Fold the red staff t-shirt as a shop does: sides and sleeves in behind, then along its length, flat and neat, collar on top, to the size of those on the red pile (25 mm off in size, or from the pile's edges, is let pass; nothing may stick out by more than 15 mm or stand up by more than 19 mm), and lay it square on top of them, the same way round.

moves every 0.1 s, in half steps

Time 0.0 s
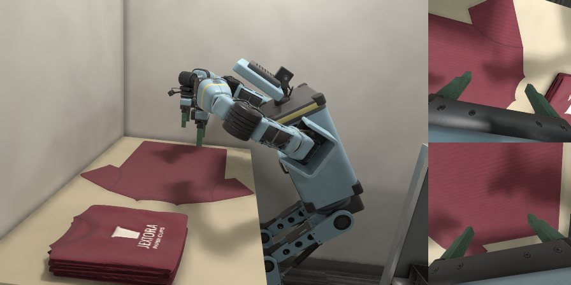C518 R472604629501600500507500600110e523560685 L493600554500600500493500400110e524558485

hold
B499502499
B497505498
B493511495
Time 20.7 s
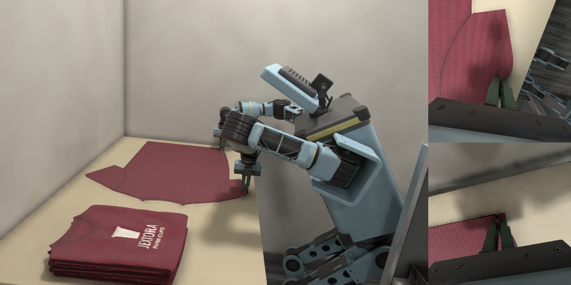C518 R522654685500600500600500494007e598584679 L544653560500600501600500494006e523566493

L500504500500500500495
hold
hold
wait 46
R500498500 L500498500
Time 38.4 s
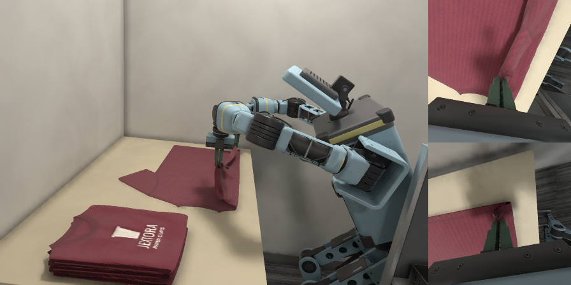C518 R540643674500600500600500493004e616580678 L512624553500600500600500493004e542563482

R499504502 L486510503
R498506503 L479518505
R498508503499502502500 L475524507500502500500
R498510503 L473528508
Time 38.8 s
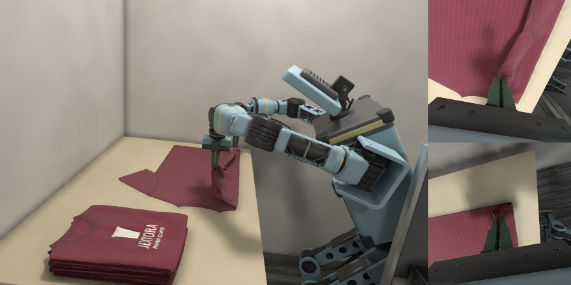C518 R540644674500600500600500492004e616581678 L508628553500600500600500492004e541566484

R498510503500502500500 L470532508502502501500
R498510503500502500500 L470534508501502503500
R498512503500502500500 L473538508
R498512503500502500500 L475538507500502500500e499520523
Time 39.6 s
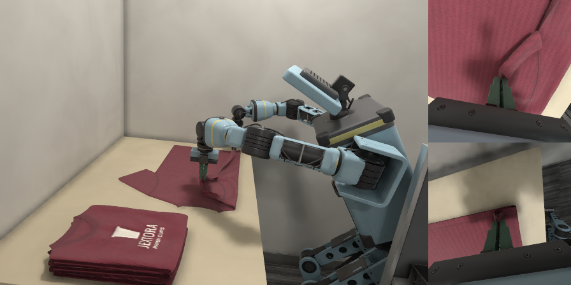C518 R539649676500600500599500490004e615582677 L498644557500600500599500490004e540577493

R501508503 L488536504
R501506503 L491528503
R499506502 L493520503
L497510501
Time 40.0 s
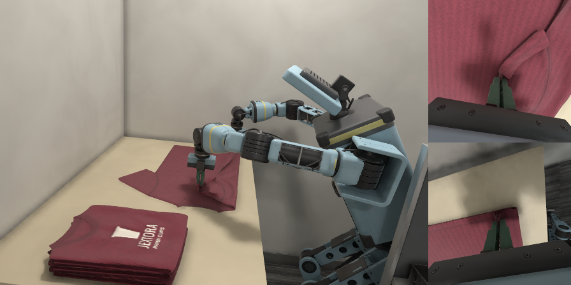C518 R539650676500600500599500490004e615583677 L496650557500600500599500490004e540581496

hold
hold
hold
R492500502500500500532 L490500500501500506533
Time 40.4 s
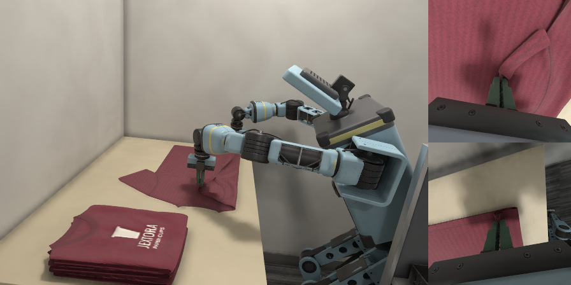C518 R538650676500600500599500490007e615583677 L495650557499600500599500490005e540581496

R484502501 L482502502500500510500
R480502501 L478502504500500510500
R480502501 L479500502500500510500
R487502501 L487500501
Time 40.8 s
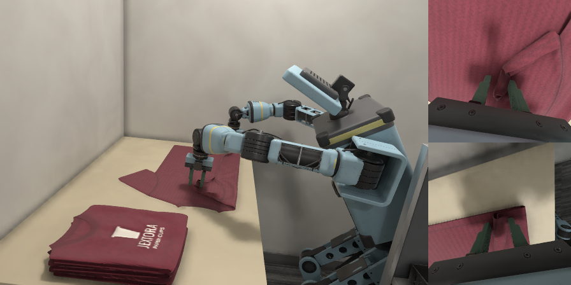C518 R535651676500600500599500490036e611583676 L491651558493600500599507490037e540581496

L497500501501500503500
hold
L500500500
hold
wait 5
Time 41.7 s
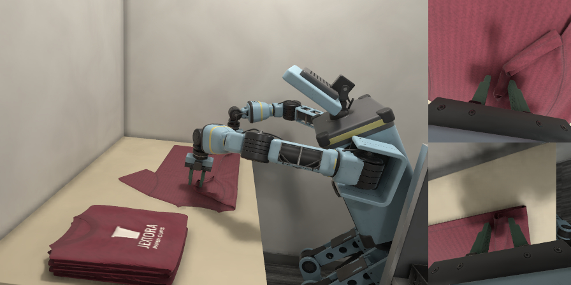C518 R534651676500600500599500490036e611584675 L491651558492600501599508490037e540581496

R494500501500500500524 L494500501501500503524
R491500503 L492498502499500504500
R484502501 L487496501501500506500
R482502502 L482496502502500508500
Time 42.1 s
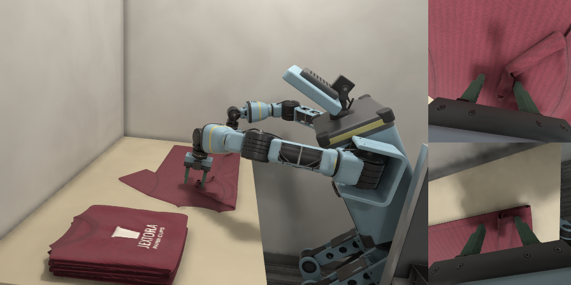C518 R532651677500600500599500490060e609584674 L489650558488599501599512490061e540581496

R477502501 L477496501500500510500
R476502503 L478496504500500510500
R476502503 L478496504500500510500
R476500503 L476496503500500510500
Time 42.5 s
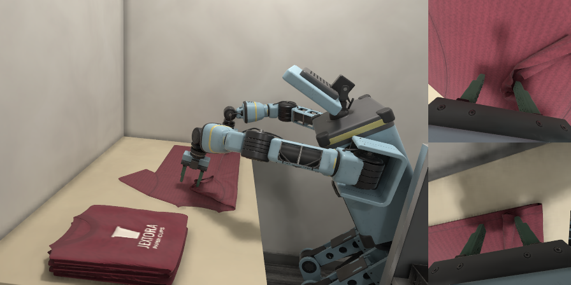C518 R527651677500600500599500490060e604585671 L484649559481598501598519490061e541581498

R474500502 L476496503502500511500
R473500504 L477496501502500511500
R473500504 L477496501499500512500
R476500503 L476498503499500512500
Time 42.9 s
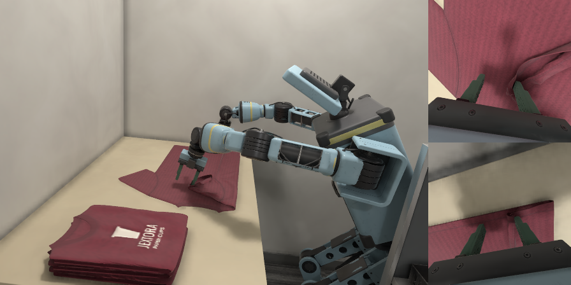C518 R521651678500600500599500490060e597586667 L479649559473596502596527490061e541581499

R476500503 L478498504500500510500
R474500502 L478498504502500511500
R474500502 L481498504502500511500
R479500502 L483498503500500510500
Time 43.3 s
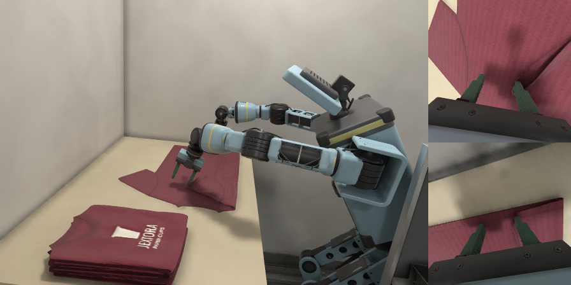C518 R516651678500600500599500490060e591587661 L475648560466594503594534490061e541581500

R484500501 L486498503
R490500500 L489498502499500504500
R494500501
hold
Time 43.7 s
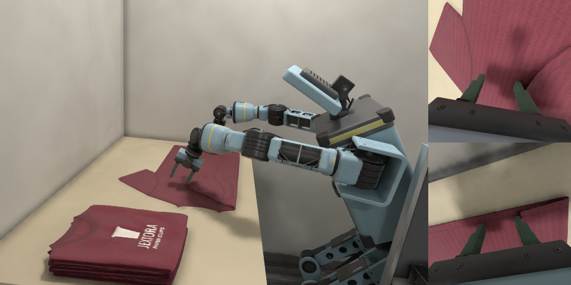C518 R514651679500600500599500490060e588588658 L472648560463593502592537490061e541581501

hold
hold
R499492502500500500490 L498488499501498496490
R497482501 L498474499500498493500
R496472499500498500500 L500468500501498488500
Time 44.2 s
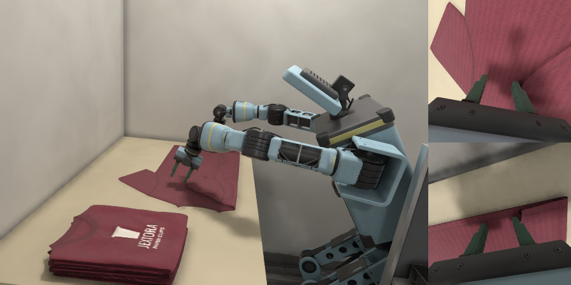C518 R514650679500600500599500490051e588587657 L472646560464593502593536491051e542581502

R497466498 L504470498500496483500
R499466494500496500500 L508478491500496478500
R499472487500494500500 L516486484499496477500
R500474476500494500500 L521490473499494477500
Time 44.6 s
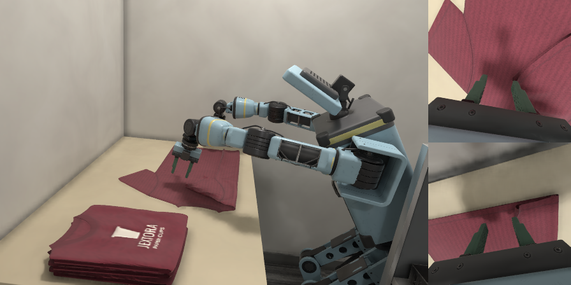C518 R513643677500600500600500493050e588584657 L474640558479598501598521493051e543581507

R499476463500494500500 L528492466499494477500
R502482455 L530492460500496478500
R501488452500496500500 L531496458499496480500
R503494461500496500500 L528498463499496484500
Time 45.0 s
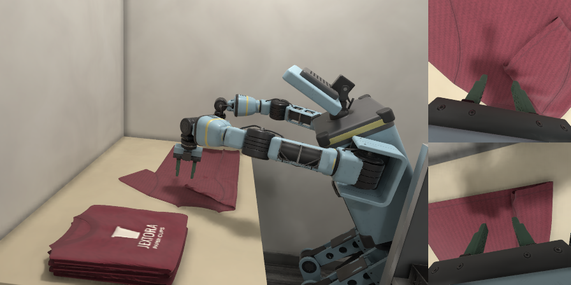C518 R513639669500600500600500497050e590581660 L480639550495600500600505497051e541579500

R502498470 L523500474500498490500
R501500484500498500500 L512500486500498493500
hold
R500500500
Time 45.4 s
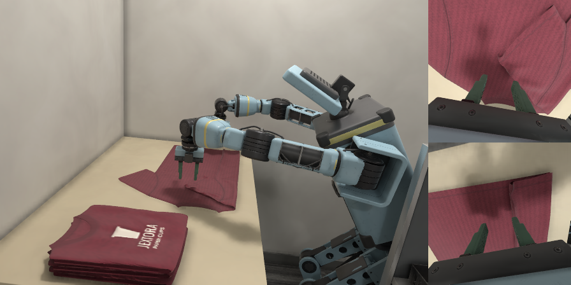C518 R514639664500600500600500498050e591580660 L483639547500600500600500498051e540579495

L500500500
hold
hold
hold
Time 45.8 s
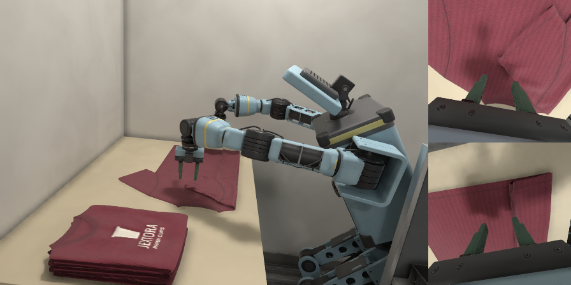C518 R514639664500600500600500498050e591580660 L483639547500600500600500498051e540579495

B507501499
B518503497
B531504494
B543506492
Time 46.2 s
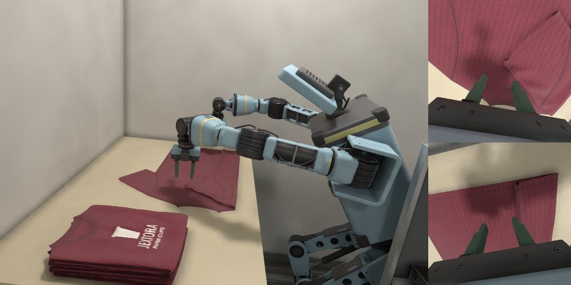C518 R508638666499600500600501498050e585580661 L477638549500600500600500498051e533579497

B553507490
B559508489
B563508488
B563508488
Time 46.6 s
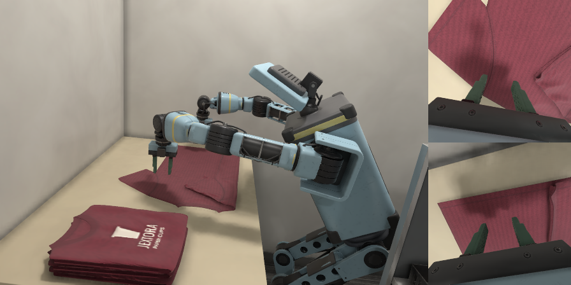C518 R487639673500600500600500494050e565580666 L452639557500600500600500494051e507579503

B561508488
B557508489
B549507490
B540505492
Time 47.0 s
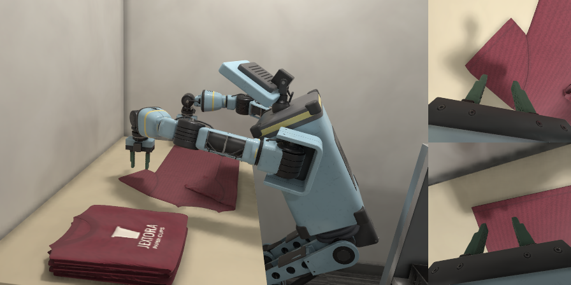C518 R467639681500600500600500491050e544580671 L428639566500600500600500491051e481579511

B528504495
B516502497
hold
hold
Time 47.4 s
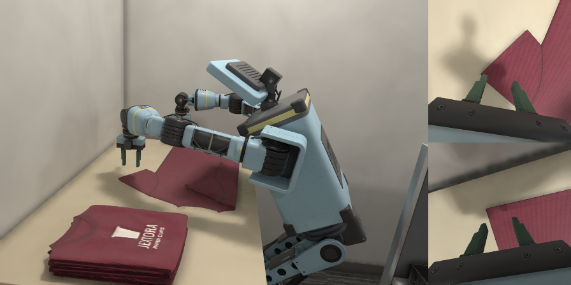C518 R460639684500600500599500490050e537580673 L420639570501600500599499490051e473579513

hold
hold
hold
hold
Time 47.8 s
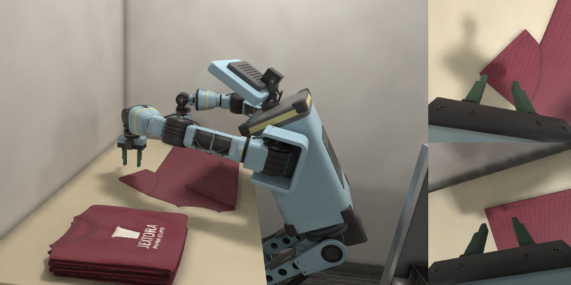C518 R461639684500600500599500490050e538580673 L421639570500600500599500490051e473579513

hold
R500504500 L498504499
R498510499 L496510499
R496516499 L494516498
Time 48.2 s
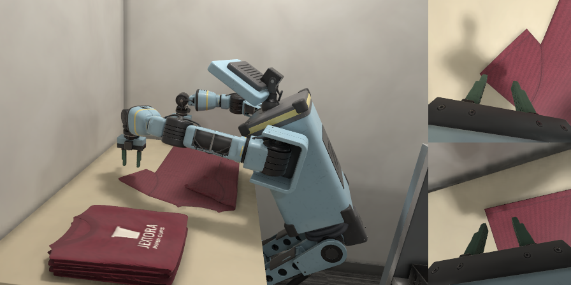C518 R461639684500600500599500490050e537581673 L420640569500600500599500490051e473579514

R496520499 L494518498
R496524499 L492522497
R496526499 L491524499
R496526499 L493526500
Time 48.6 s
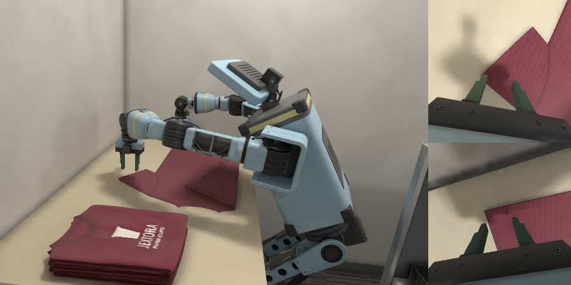C518 R460644684500600500599500490050e536583672 L418644569500600500599500490051e473582515

R498526499 L496526499
R500526500 L498526499
R500526500 L498524499
R500526500 L500524500
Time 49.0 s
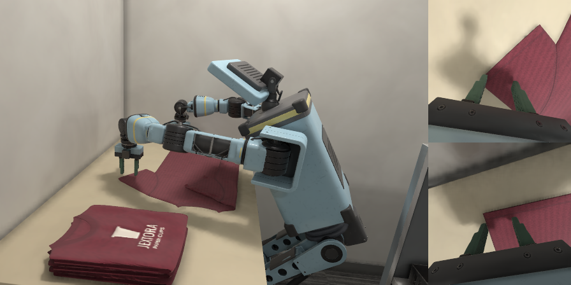C518 R460650684500600500599500490050e536586672 L418650569500600500599500490051e473586516

R500522500 L500522500
R500516500 L499516502
R500512500 L500512500
hold
